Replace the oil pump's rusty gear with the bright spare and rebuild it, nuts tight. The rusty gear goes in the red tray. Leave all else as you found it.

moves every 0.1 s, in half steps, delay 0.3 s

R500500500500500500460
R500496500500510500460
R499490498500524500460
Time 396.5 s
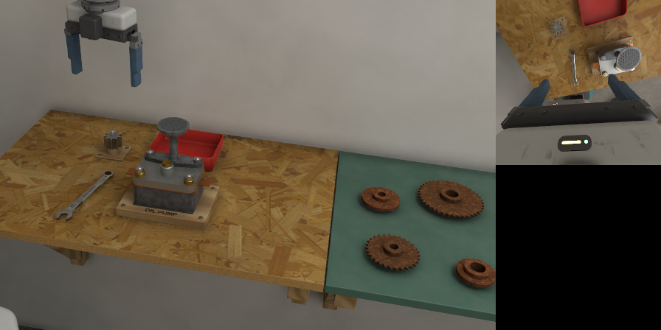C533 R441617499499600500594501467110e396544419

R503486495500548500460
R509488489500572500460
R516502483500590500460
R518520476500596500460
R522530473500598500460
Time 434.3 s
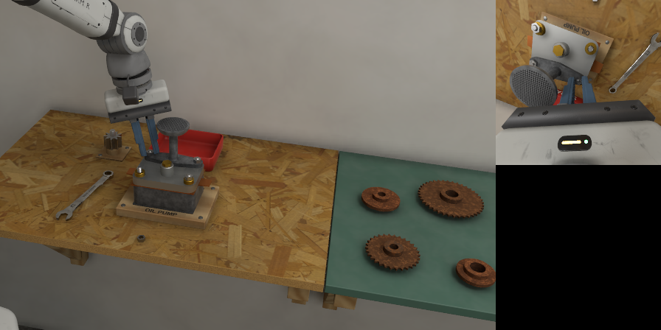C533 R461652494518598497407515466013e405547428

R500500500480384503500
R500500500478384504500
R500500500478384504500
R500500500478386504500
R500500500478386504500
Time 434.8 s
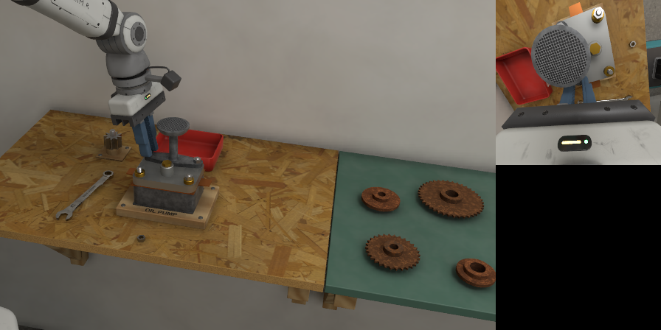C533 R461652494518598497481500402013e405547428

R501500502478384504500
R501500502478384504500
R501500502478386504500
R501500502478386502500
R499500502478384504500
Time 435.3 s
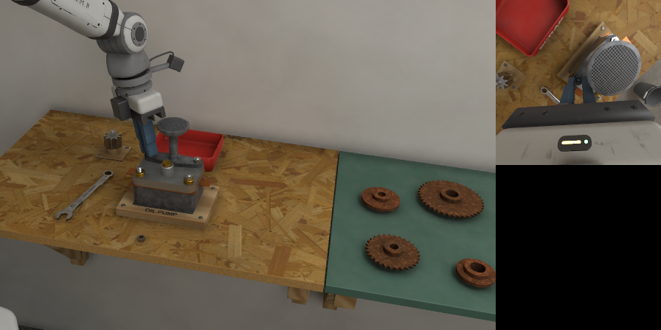C533 R461652493517598496575485435013e405547428

R499500502478384504500
R499500502480384503500
R499500502480386503500
R498500501478386504500
R498500501478384504500
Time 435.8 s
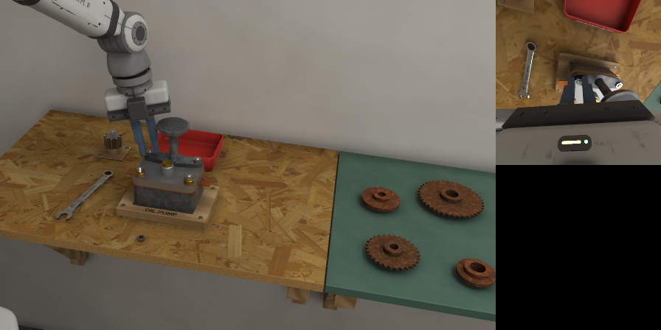C533 R461652493518598496593485533013e405548428

R498502501478384504500
R498502501478386504500
R498502501478386504500
R498500501478384504500
R498500501478388504500
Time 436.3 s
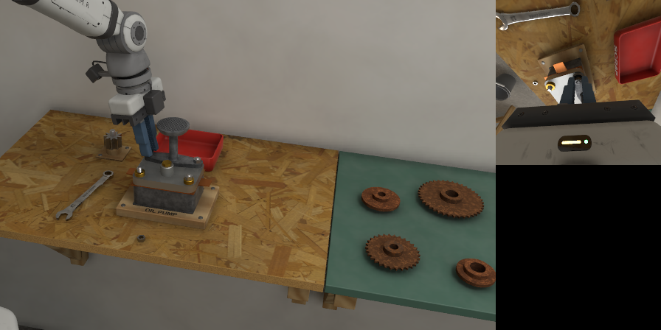C533 R461652493518598496519501598013e405548428

R498500501483408505500
R498500501488432503507
R498500501494462502500
hold
hold
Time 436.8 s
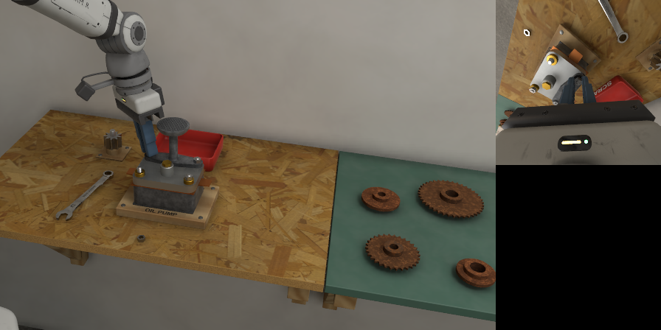C533 R461652493518598496437514577013e405547428

hold
R500500500
R502500499500508500500
R500500500508548498500
R500500500518592497500
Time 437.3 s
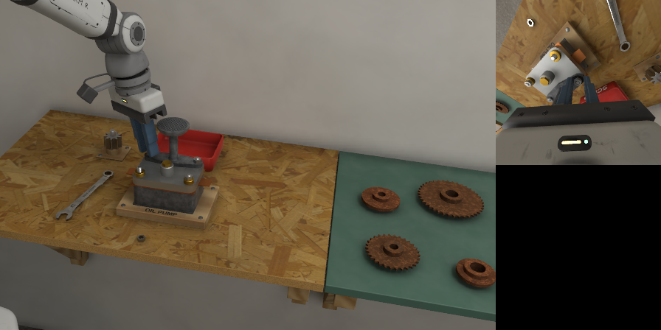C533 R461652494518598497433515572020e405547428

R500500500522614496500
R500500500522620496500
R500500500522620496500
R500498500524620496500
R500498500524620496500
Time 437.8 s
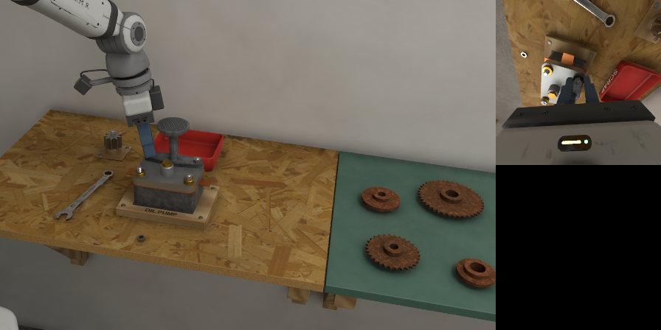C533 R461652494518598496501504600020e405548429

R500500500522620496500
R500500500522620498500
R500500500522620496500
R500500500522620496500
R500500500522618496500
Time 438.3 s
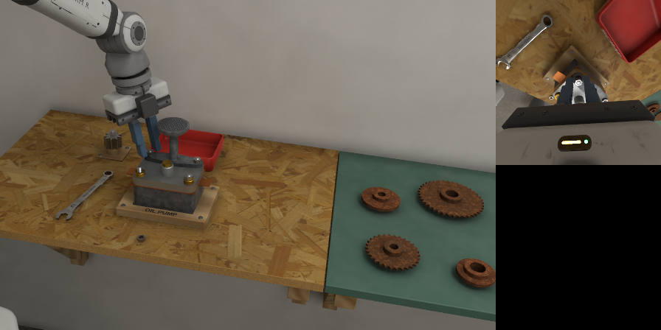C533 R461652494518598496588486546020e405548429

R500500500524618496500
R499498498524620496500
R500498500524620496500
R500500500522620496500
R500500500522620496500
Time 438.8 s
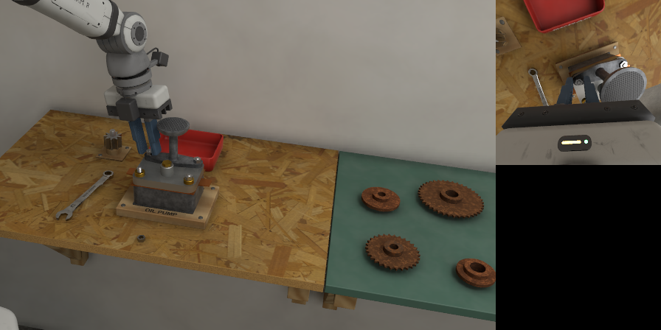C533 R461652494518598496580483442020e405547428

R500500500522620496500
R500498500524620496500
R500500500524620496500
R500500500524620496500
R500500500524618496500
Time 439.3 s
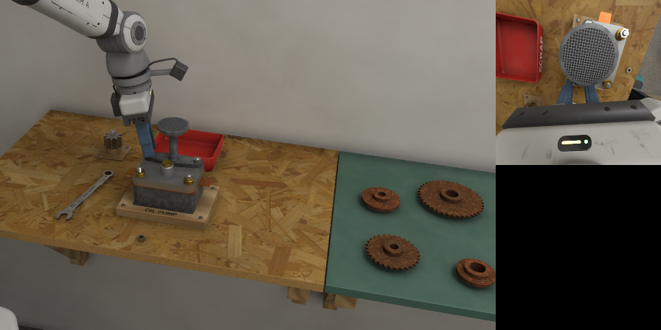C533 R461652494518598496486499401020e405547428

R500498500522618496500
R499498498522612496491
R500500500514572498500
R500500500506528500500
hold
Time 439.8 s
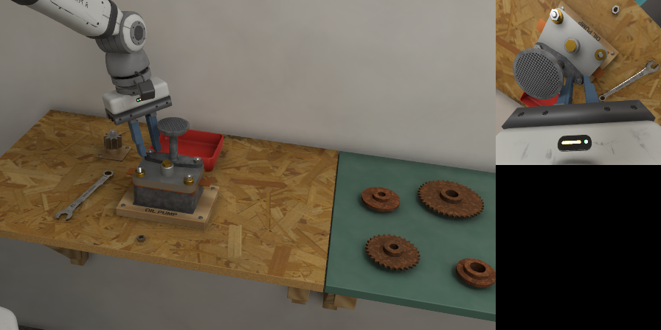C533 R461652494518598496408516464018e405547428

hold
hold
R500500500492454500500
R500500500482410503500
R500500500478388504500
R500500500478386504500
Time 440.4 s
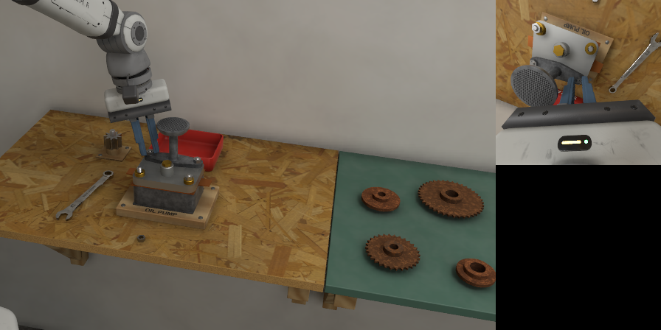C533 R461652494518598497405516474013e405547428

R500500500480384503500
R500500500478384504500
R500500500478384504500
R500500500478386504500
R500500500478386504500
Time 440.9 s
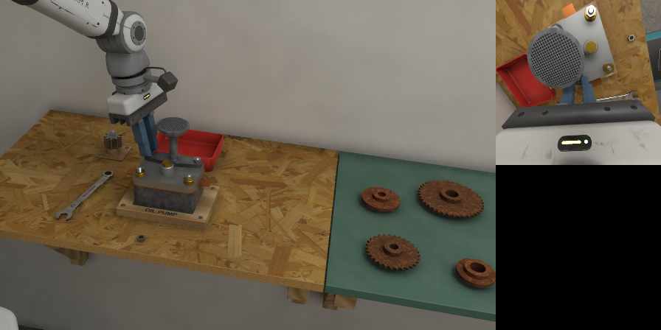C533 R461652494518598497471502404013e405547428

R501500502478384504500
R501500502478384504500
R501500502478386504500
R501500502478386502500
R499500502478384504500
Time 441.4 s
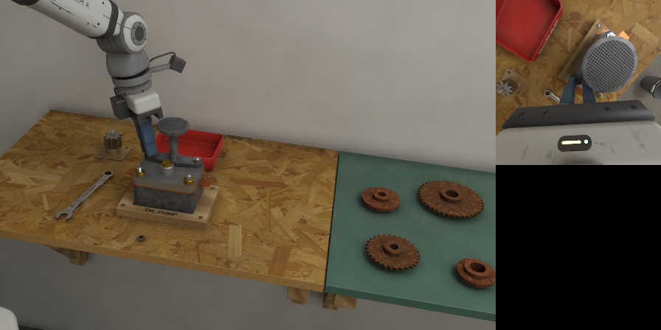C533 R461652493517598497567486428013e405547428

R499500502478384504500
R499500502480384503500
R499500502480386503500
R498500501478386504500
R498500501478384504500
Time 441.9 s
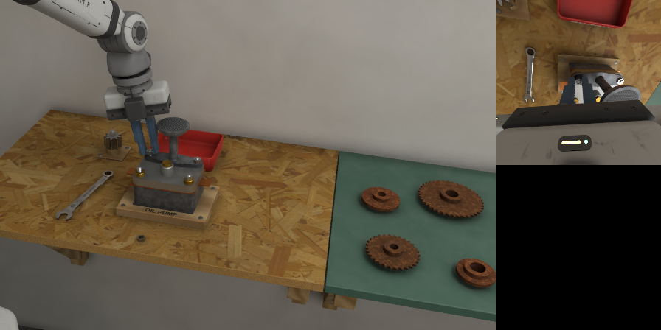C533 R461652493517598496596484523013e405547428

R498502501478384504500
R498502501478386504500
R498502501478386504500
R498500501478384504500
R498500501479388506500
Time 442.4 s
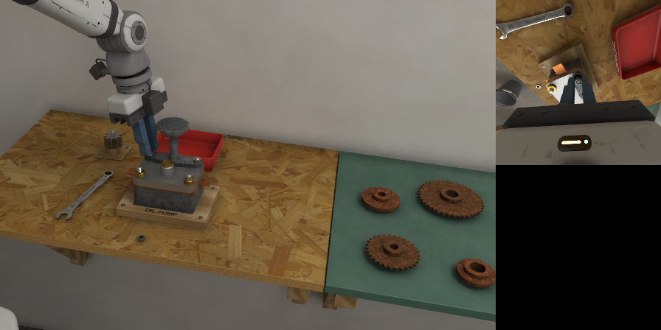C533 R461652493518598496529499596013e405547428

R500500500483408505500
R500500500488432503507
R500500500494462502500
hold
hold
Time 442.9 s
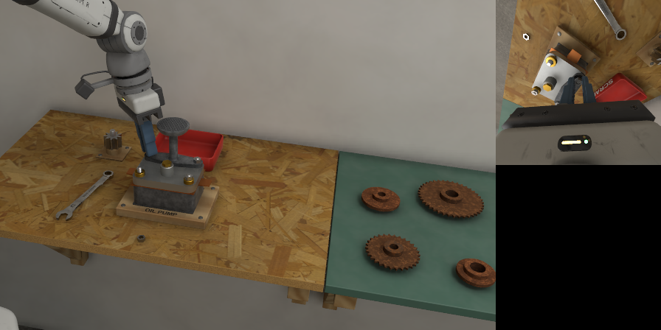C533 R461652493518598496441514580013e405547428

R500500500502508499500
R500500500508546498500
R500500500515588496500
R500500500520610497500
R500500500522614496500
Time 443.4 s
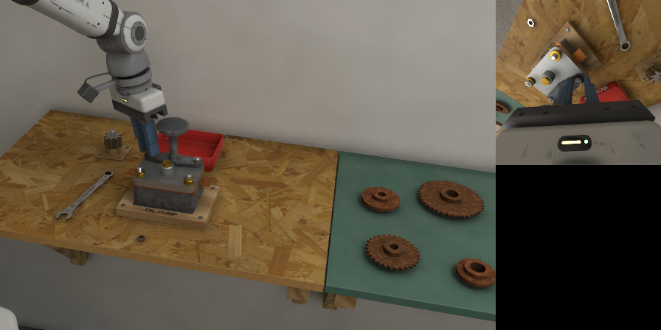C533 R461652494518598497436514576020e405547428

R500498500522616496500
R498498501522616496500
R500498500522614496500
R500500500522614496500
R500500500522614496500
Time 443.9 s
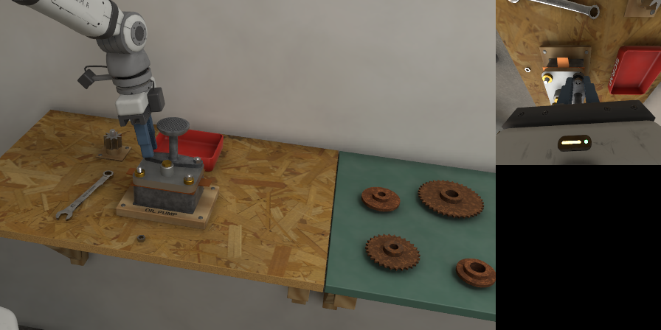C533 R461652494518598496529499596020e405547428

R500500500522616496500
R500500500522616496500
R500500500522614496500
R500500500522614498500
R500498500522614498500
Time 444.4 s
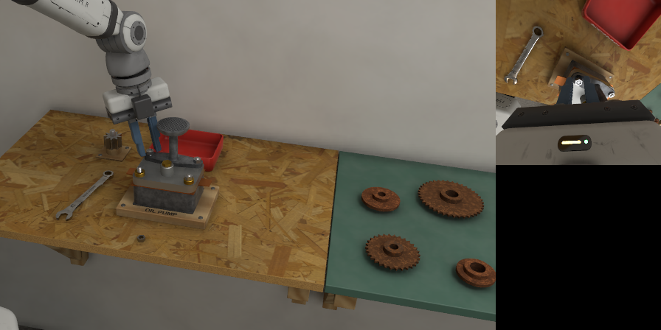C533 R461652494518598496596483523020e405547428

R500498500522616496500
R500500500522616496500
R500500500522614496500
R499500498522614496500
R500498500522614496500
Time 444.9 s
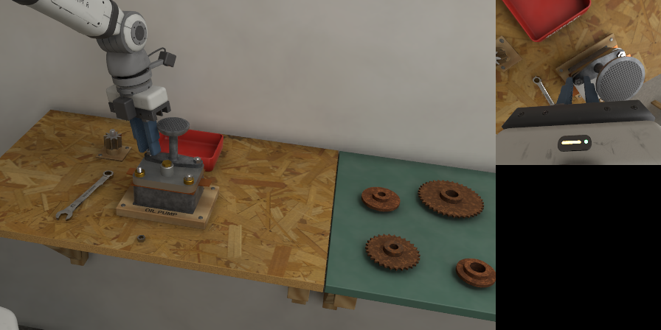C533 R461652494518598496567485427020e405547428

R500498500520608497491
R500500500512570499500
R500500500506528500500
R500500500
hold
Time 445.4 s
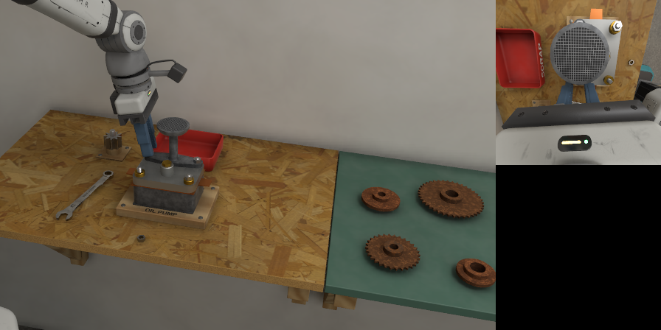C533 R461651494518598496476500403020e405547428

hold
R500500500492454500500
R500500500484410502500
R500500500478390504500
R500500500478390504500
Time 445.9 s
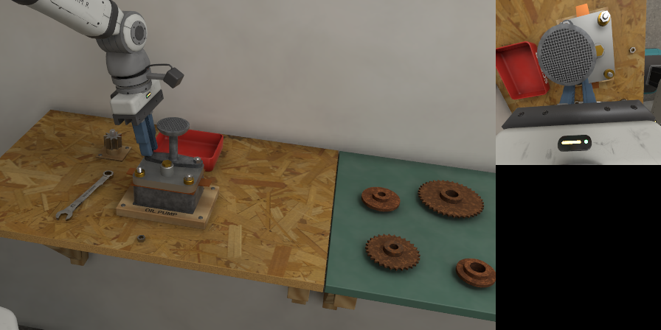C533 R461652494518598497473501404013e405547428

R501498502478388504500
R501498502480388503500
R501500502480388503500
R501500502480388503500
R499500502478388502500
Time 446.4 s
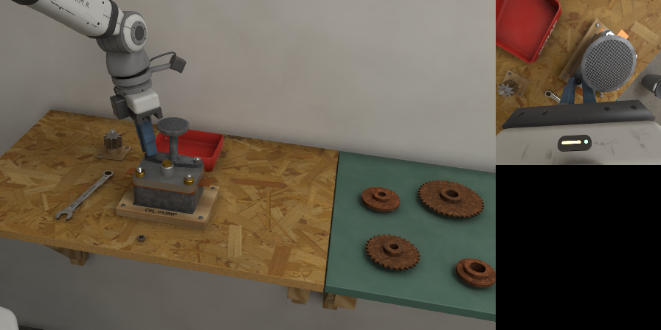C533 R461652493517598496565486425013e405547428

R499500502478388502500
R499500502478388504500
R499500502481388505500
R498500501480388503500
R498500501480388503500
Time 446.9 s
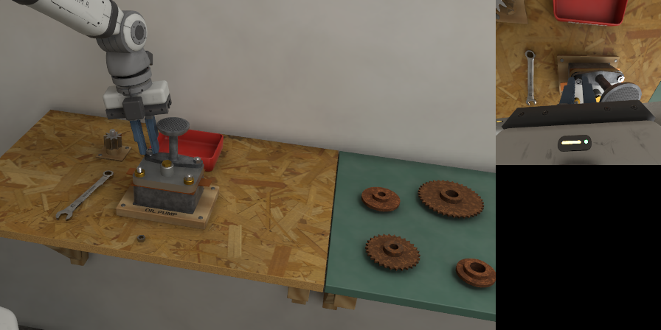C533 R461651493518598496597483518013e405547428

R498500501478388504500
R498502501480396503500
R500502500488432503500
R500500500
R500490500498496501500
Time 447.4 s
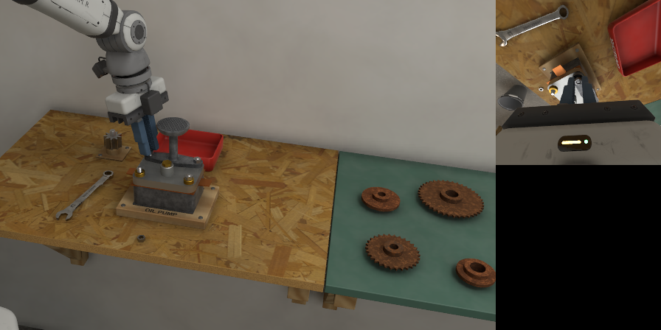C533 R461651494518598496537497593013e405547428

R498476501
R496466501
R494466500
R496478501
hold
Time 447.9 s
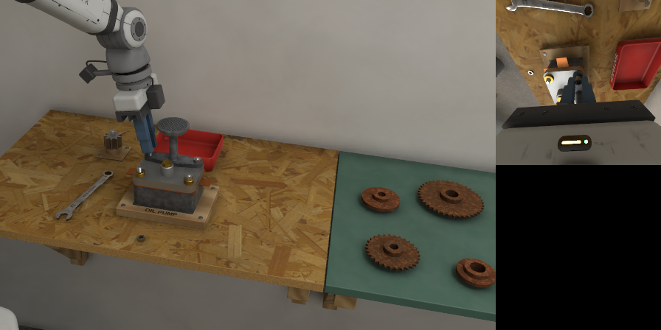C533 R460648494518598496517501598013e404547427

hold
hold
R495486495
R485480492
R463508473
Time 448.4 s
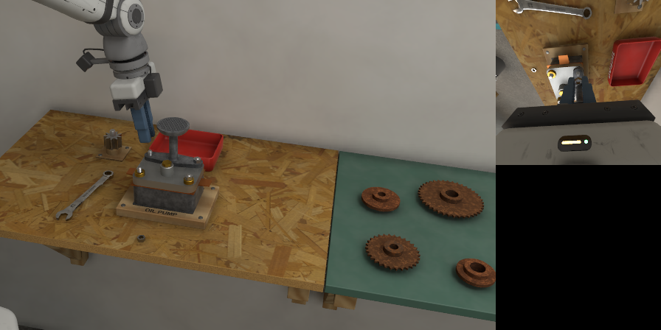C533 R460645494518598496517501598013e403546426

R444548455
R435570445
R433574444
R435574443
R437574445
